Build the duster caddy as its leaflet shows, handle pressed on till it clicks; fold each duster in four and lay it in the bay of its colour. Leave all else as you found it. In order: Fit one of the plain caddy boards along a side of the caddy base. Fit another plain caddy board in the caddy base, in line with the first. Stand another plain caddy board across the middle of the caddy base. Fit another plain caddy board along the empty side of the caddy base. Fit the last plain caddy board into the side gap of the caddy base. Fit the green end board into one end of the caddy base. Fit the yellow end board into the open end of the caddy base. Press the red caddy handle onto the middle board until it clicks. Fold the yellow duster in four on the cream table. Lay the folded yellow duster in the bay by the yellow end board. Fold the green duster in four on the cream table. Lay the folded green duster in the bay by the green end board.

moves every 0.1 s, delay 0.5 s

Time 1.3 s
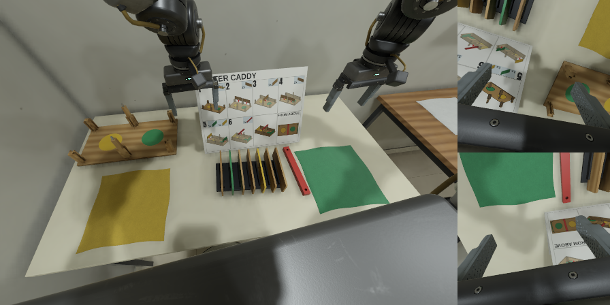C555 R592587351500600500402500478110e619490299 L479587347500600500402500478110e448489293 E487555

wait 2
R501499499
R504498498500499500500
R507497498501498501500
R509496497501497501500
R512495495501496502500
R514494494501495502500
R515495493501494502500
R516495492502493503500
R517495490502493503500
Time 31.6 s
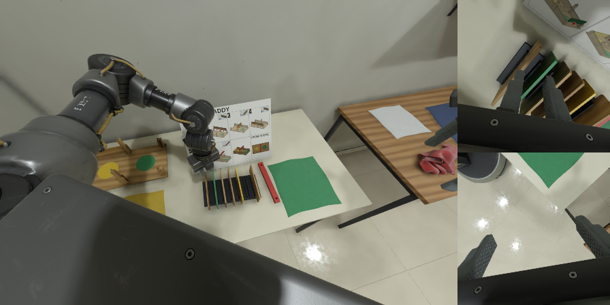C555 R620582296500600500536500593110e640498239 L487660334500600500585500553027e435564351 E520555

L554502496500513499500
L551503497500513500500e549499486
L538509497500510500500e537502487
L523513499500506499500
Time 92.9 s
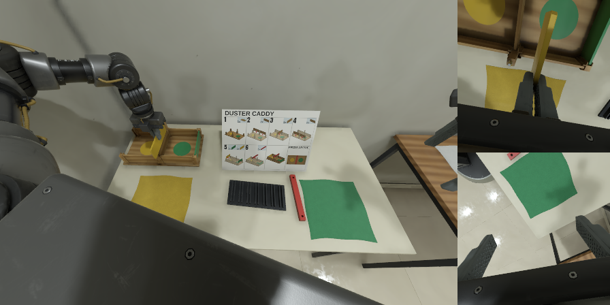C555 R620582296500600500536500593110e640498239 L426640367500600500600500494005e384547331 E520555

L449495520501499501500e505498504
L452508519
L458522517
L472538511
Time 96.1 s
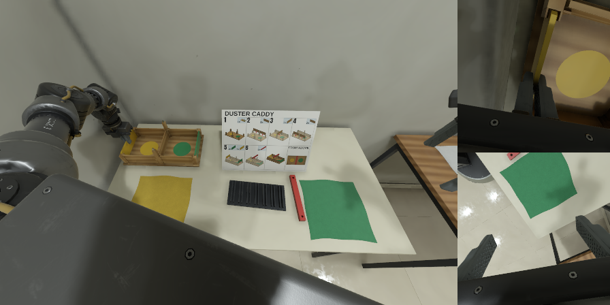C555 R620582296500600500536500593110e640498239 L374675387500600499600500497005e396575336 E520555

R494516503500506500494 L501474499500500500517
R492521504500508500500 L505462497
R491523505500509500495 L512456494500500500519
R489526505500510500500 L524458488
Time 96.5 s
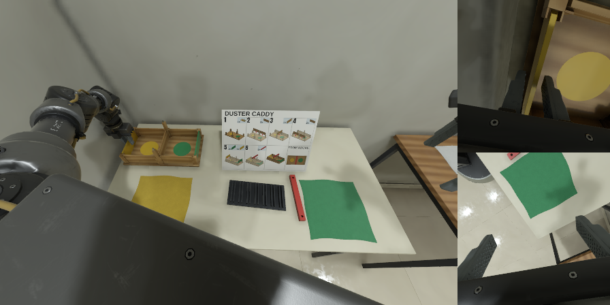C555 R620582296500600500536500593110e640498239 L374677388500600499600500497024e398576336 E520555

R488529505500510500496 L535464483
R488530506501510500500e503522518 L541470480e480477484
R489530507501511500495e503525519 L544473479
R489530507500512500500 L545475478
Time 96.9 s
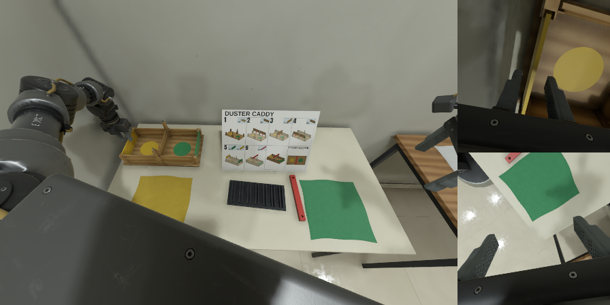C555 R617589298500600499544500590099e641502244 L375665387500600500600500497044e388563333 E520555

R489529507500511500496 L545476478
R487530507500511500500 L545476478
R487530507501511500495 L545475478
R488530507501511500500 L545476478e506484506
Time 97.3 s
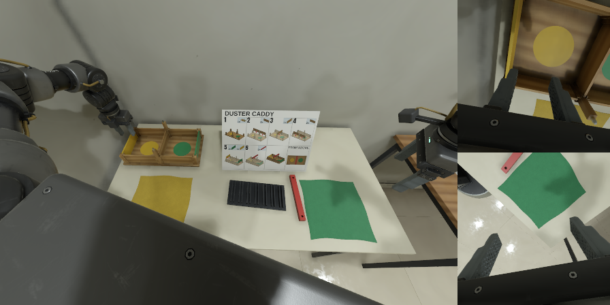C555 R613600300500600500555500583095e642508251 L388651381500600500600500497043e379554327 E520555

R488530506501511501496 L546476477e510479509
R489530506500511501500 L546475478e515477512
R488530507500511500495 L546475478e519476514
R488530507500511500500 L545476478e522474515
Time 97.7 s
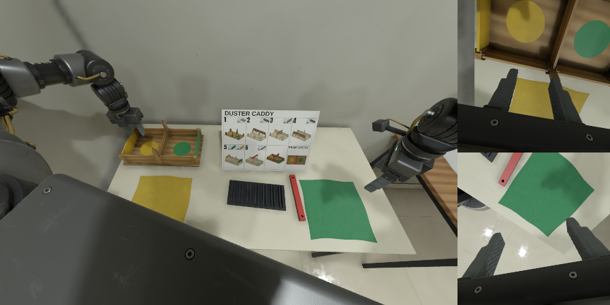C555 R607615304500600499571500571081e640519262 L409639370500600500600500497043e377548324 E520555

R487530506500511500496 L544476477e526472515
R488529506501511500500 L544476477e528475515
R488530506501511500495 L546475478e532476516
R488530506500511500500 L546475478e536469514
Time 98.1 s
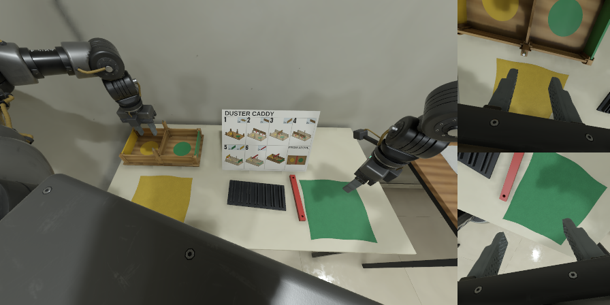C555 R602626306500600499580501560077e639526268 L426629362500600501600500497043e380541327 E520555

R489530507500511500495 L546475478e538466511
R488529507501510500500 L545476478
R488529507501511500496 L545475477
R488529506500511500500 L545475477
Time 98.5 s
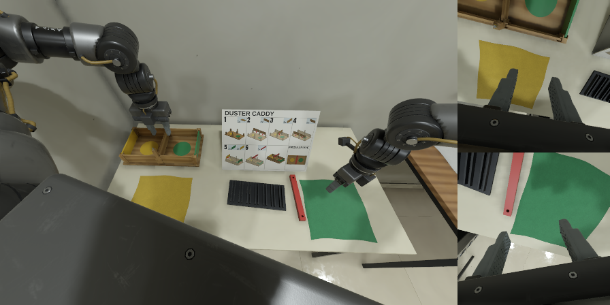C555 R597639309500600499589501546068e635535275 L444618353500600501600500497043e391530333 E520555

R488530506500511500495 L545475478
R488530506501511500500 L545476478e544474500
R488529506501511500497 L545476478500500500500
R490525505500509500500 L545475479
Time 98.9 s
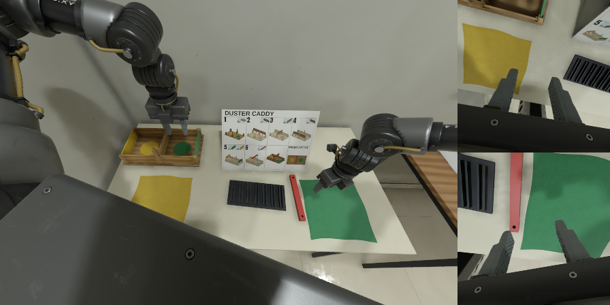C555 R592652312500600499595501530058e630546282 L463607344500600500600500497043e406517338 E520555

R491522505500508499500 L543476479
R492518505501507499500 L535480483
R493514503501505500500e492509504 L524486488
R495509502500503500500 L513493493
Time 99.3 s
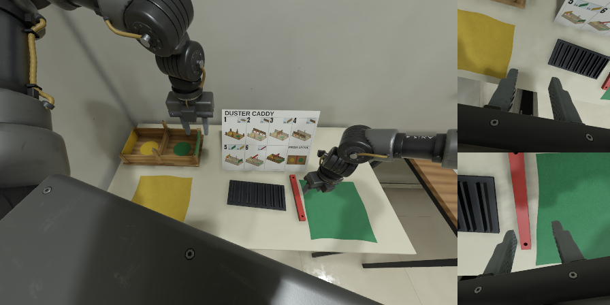C555 R586667315499600500599501512046e624560287 L485596333500600500600500497043e430504339 E520555

R498502501500501500497
R499499500500500500497
R500499500500500500497 L499500500
R500500500500500500497
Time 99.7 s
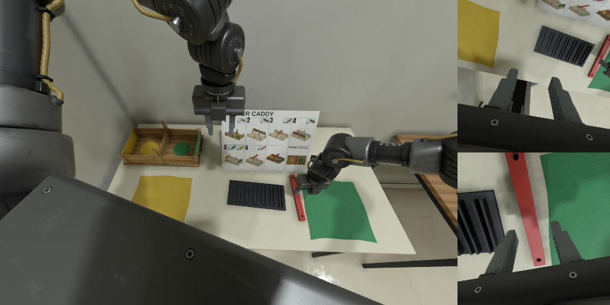C555 R582676317500600500600500500046e618567289 L501586325499600501600501497043e444497336 E520555

hold
hold
R500507499
R500514499
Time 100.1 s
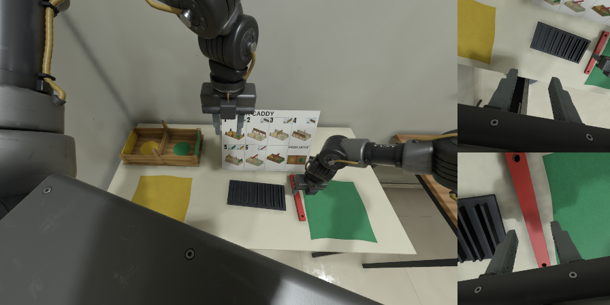C555 R581677318500600500600500499043e618567290 L504585324500600500600500497043e446497336 E520555

R499518499e499517496
R499518499e500520494
R500516499e499518495
R501514500
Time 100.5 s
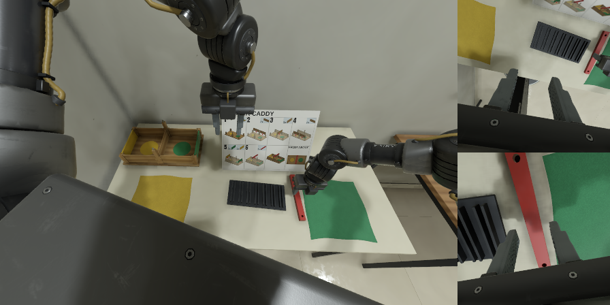C555 R581678318500600500600500499043e618568290 L504585324500600500600500497043e445497336 E520555

hold
R500503500
R499500500
R499500499500500500460
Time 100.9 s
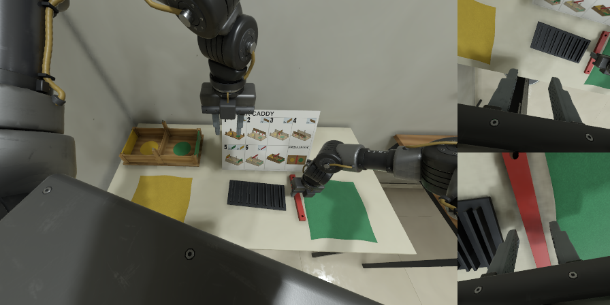C555 R581685317500600500600500499043e617576288 L504585324500600500600500497043e445497336 E520555

R500500500500500500460
R500500500500500500460
hold
hold
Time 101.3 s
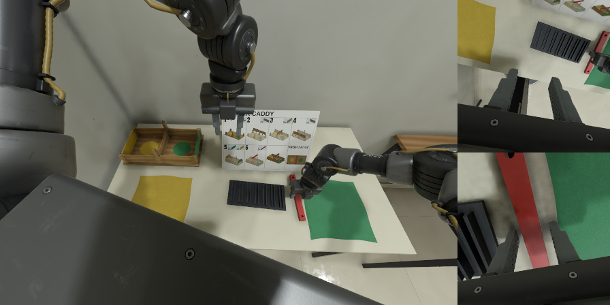C555 R582688317500600500600500499043e616578288 L504585324500600500600500497043e445497336 E520555

hold
R500494500
R500484500
R497478493500503500500
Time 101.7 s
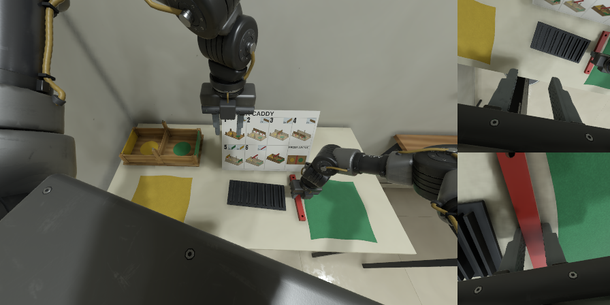C555 R581688317500600500600500499023e616578288 L504585324500600500600500497043e445497336 E520555

R490478481500507500500
R483480470500511500500
R480479465500513500500
R480479465500513500500
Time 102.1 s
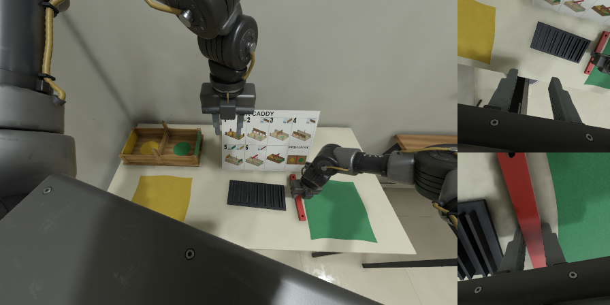C555 R581685317500600500600500499023e617576288 L504585324500600500600500497043e445497336 E520555

R480479465499513500500e500493502
R483482470499511500500e497493504
R487487477499508500500e496496504
R491492485499505500500e496497504
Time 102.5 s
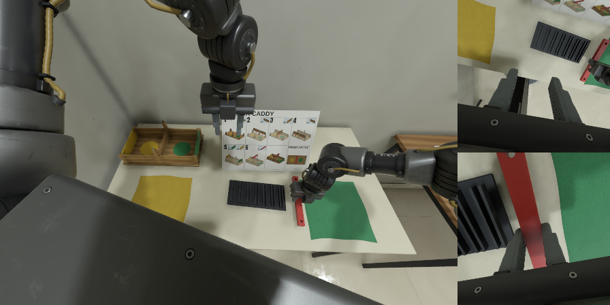C555 R576677308500600500599500486023e621573286 L504585324500600500600500497043e445497336 E520555

Re498499502
R500499498500501500500
hold
R500500500
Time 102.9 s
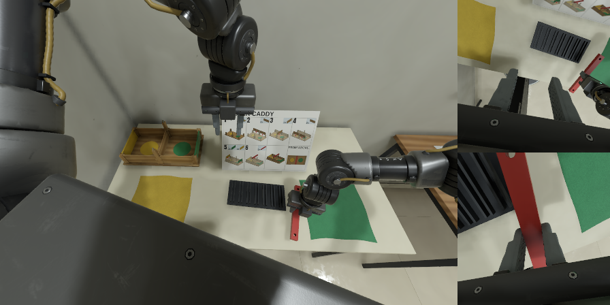C555 R568669294500600500595500468023e621570287 L504585324500600500600500497043e446497336 E520555

B500500502
B500500507
B500500515
B500500523
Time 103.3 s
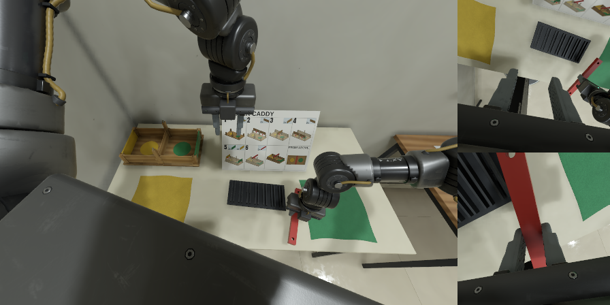C555 R567668292500600500594500466023e621570287 L504585324500600500600500497043e445497336 E520555

B500500531
B500500538
B500500545
R499499500 L498500500 B500500551
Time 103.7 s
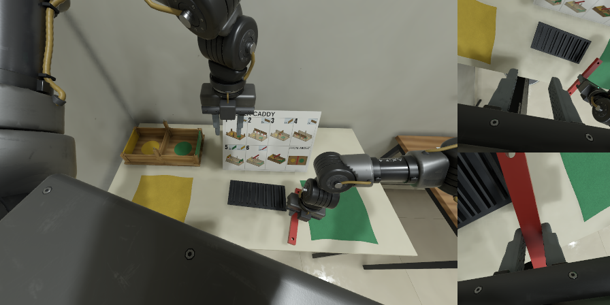C555 R567668292500600500594500466023e620570287 L504585324500600500600500497043e445497336 E520555

B500500558
R499500500 B500500563
B500500568
R499500500 B500500571
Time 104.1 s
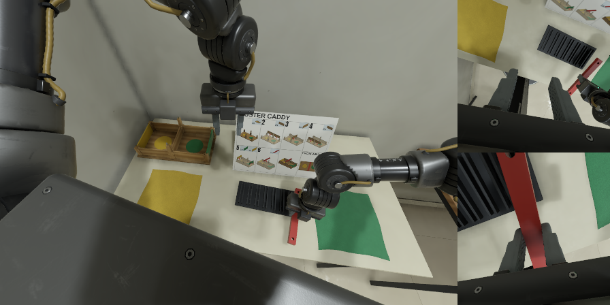C555 R567668292500600500594500466023e622570285 L504585324500600500600500497043e447497337 E520555

R499499500500499500500 B500500575
B500500579
B500500581
B500500581
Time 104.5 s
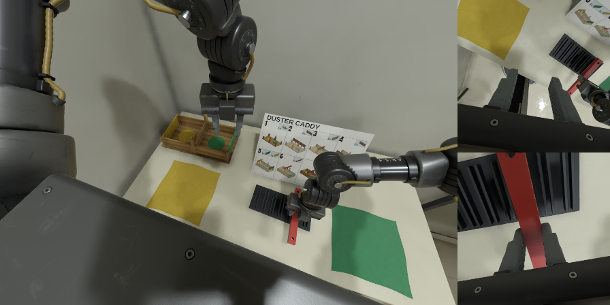C555 R567668292500600500594500466023e622570284 L503585324500600500600500497043e448497337 E520555

B500500583
B500500582
B500500581
B500500581
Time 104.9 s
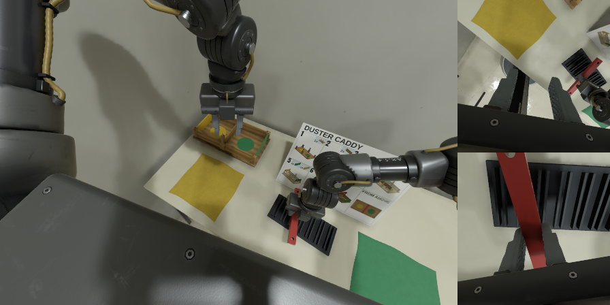C555 R566668292500600500594500467023e622570284 L503585324500600500600500497043e448497337 E520555

B500500577
B500500573
B500500570
B500500567
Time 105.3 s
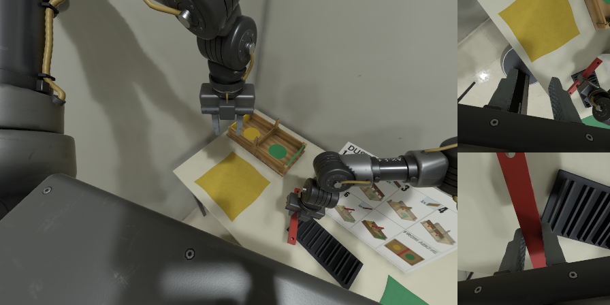C555 R567668292500600500594500467023e622570283 L503585324500600500600500497043e449497337 E520555

B500500562
B500500556
B500500549
B500500542
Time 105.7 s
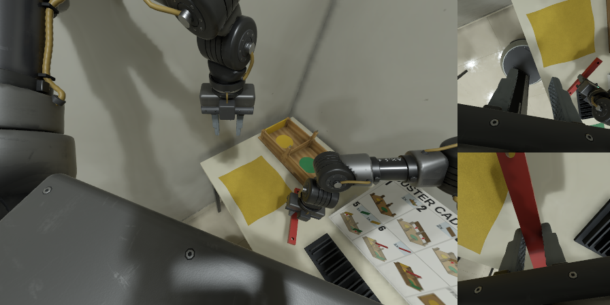C555 R567668292500600500594500467023e620570287 L503585324500600500600500497043e445497336 E520555

B500500535
R501500499 B500500528
B500500521
R501500499500501500500 L501500500 B500500513
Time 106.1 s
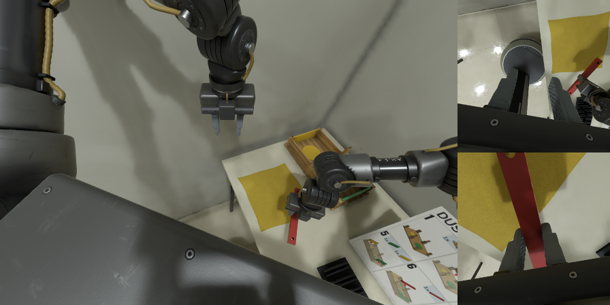C555 R567668292500600500594500467023e622570285 L503585324500600500600500497043e447497337 E520555

L502500500
hold
hold
hold
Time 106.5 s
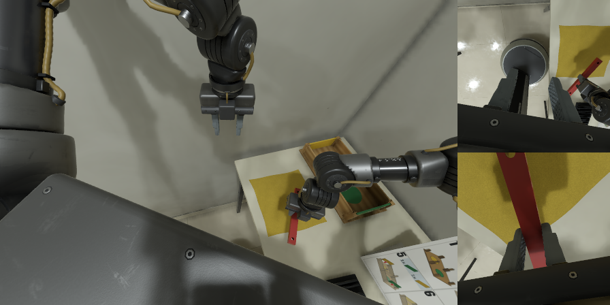C555 R567668292500600500594500467023e621570286 L503585324500600500600500497043e446497336 E520555

hold
hold
E498500
E482500
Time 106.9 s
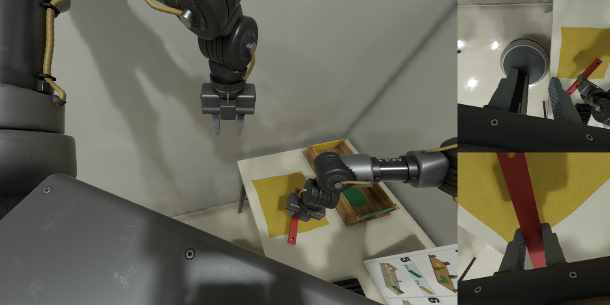C555 R567668292500600500594500466023e620570287 L504585324500600500600500497043e445497336 E520555

E452500
E419500
E396500
E390500
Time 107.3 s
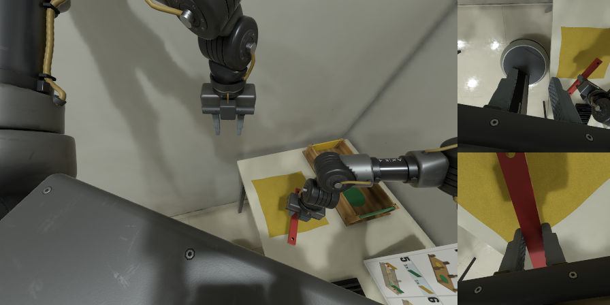C555 R567668292500600500594500466023e621570287 L504585324500600500600500497043e446497336 E520555

E405500
E437500
hold
hold
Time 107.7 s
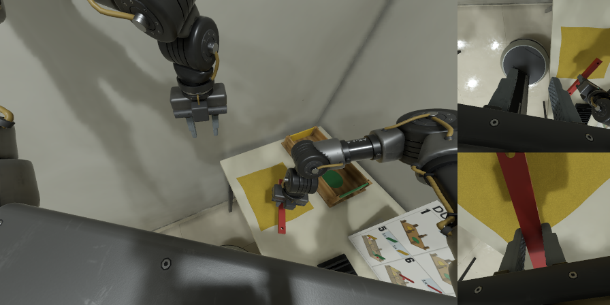C555 R547668307500600500600500494023e600570318 L477585320500600500597500525043e418497316 E504555

hold
hold
hold
hold
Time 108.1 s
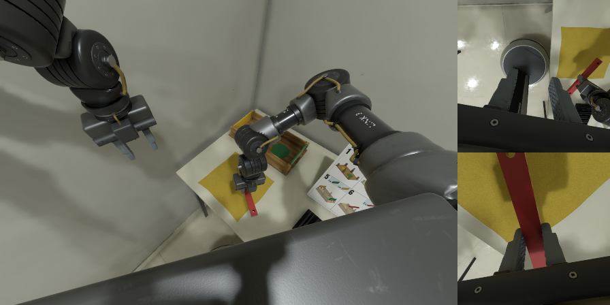C555 R520668317500600500597500525023e567570344 L451585308500600500584500554043e396497285 E485555

R509497510500504500500
R519494522500509500500
R528491532500513500500
R533489538500516500500
R534489541500517500500
R532489541500516500500
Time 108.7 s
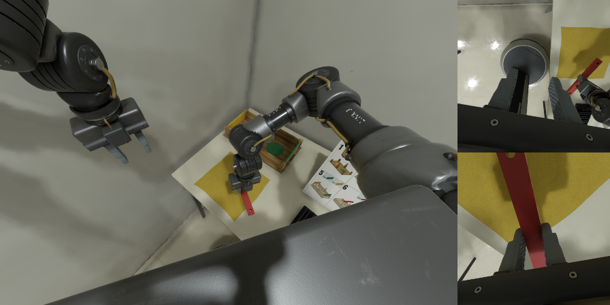C555 R519668318500600500596500527023e566569345 L449585306500600500582500557043e394497282 E484555

R529488543500517500500
R526487545501517500500e523484495
R522488547501517499500
R519489549500517499500
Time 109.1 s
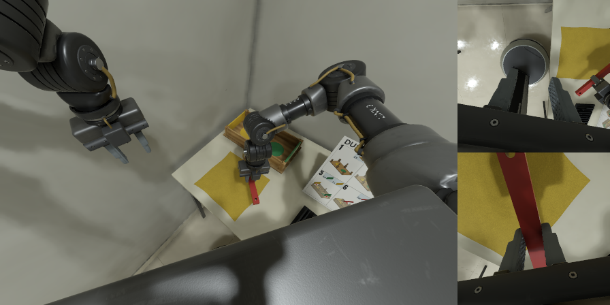C555 R531664332500600500600500507023e584564344 L449585306500600500582500557043e394497282 E484555

R515488551500517500500
R510488551501517500500
R506488552501517500500
R503489552500517500500
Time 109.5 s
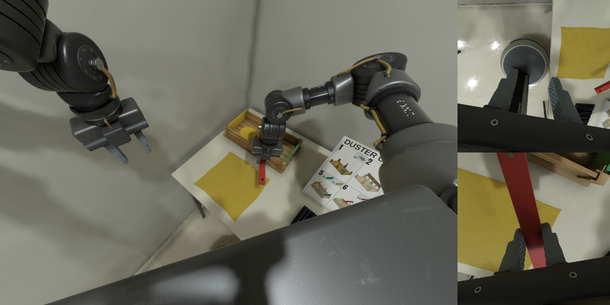C555 R542659349500600500599500485023e594559342 L449585306500600500582500557043e394497282 E484555

R501489552500516499500
R500491551501515499500
R501499538501512499500
R501507523501508500500
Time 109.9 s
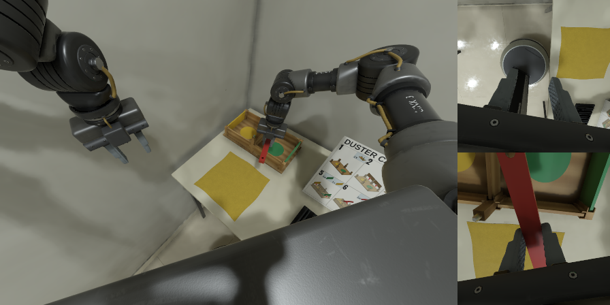C555 R549654370500600500592500460023e594556342 L448585306500600500582500557043e394497282 E484555

R500507510
hold
hold
hold
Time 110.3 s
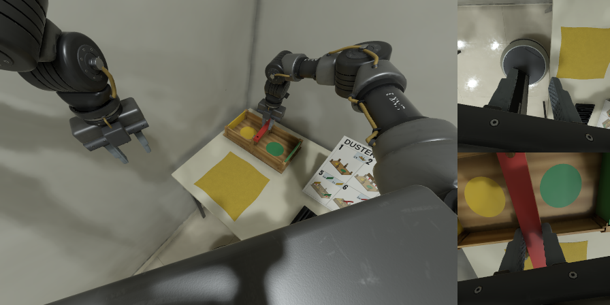C555 R550650393500600499579500439023e580556346 L449585306500600500582500557043e394497282 E484555

R500500500
hold
R500503500
R499506500
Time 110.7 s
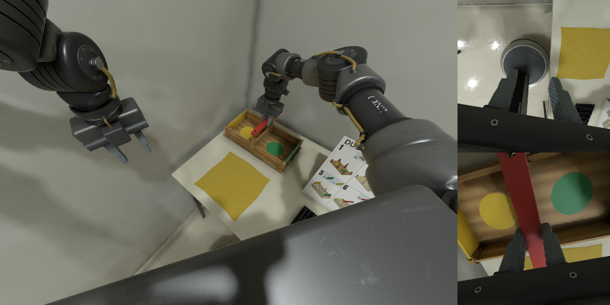C555 R550652399500600500575500434023e573559347 L449585306500600500582500557043e394497282 E484555

R499508500
R499508500
R500507501
R500507501
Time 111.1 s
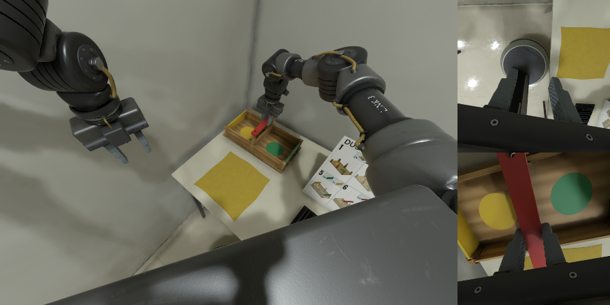C555 R551652399500600500575500434023e573559346 L449585306500600500582500557043e394497282 E484555

R500505501
hold
hold
R500500501
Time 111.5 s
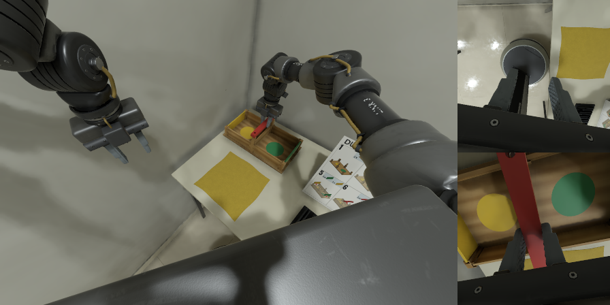C555 R550655399500600500575500434023e571562346 L449585306500600500582500557043e394497282 E484555

hold
R500501501
R500503501
R500505501
